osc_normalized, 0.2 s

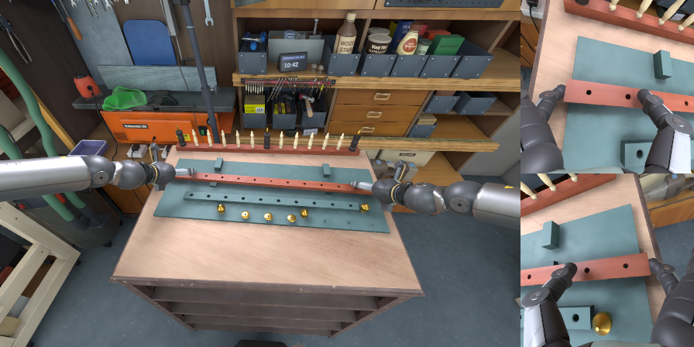R 630 -340 47, 70 12 -70, -6 -97 -23, 96, tips 0 -52 145, 23 103 129, 0 62 145, -23 102 129. L 665 322 46, 68 -19 -71, -4 -97 23, 95, tips 0 52 145, 23 -103 129, 0 -62 145, -23 -102 129. Base. Head 3 48. Camera 134 4 647, 67 3 -74, 5 -100 0

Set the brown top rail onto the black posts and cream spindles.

[0.000, 0.000, 0.000, 0.000, 0.000, 0.000, -0.25, 0.000, 0.000, 0.000, 0.000, 0.000, 0.000, 0.000, -0.069, -0.002, 0.000, 0.000, 0.000, 0.000, 0.000, 0.000, 0.000, 0.000, 0.000, -0.25, 0.000, 0.000, 0.000, 0.000, 0.000, 0.000, 0.000, 0.070, -0.001, 0.000, 0.000, 0.000, 0.000, 0.000, 0.000, 0.000, 0.000]
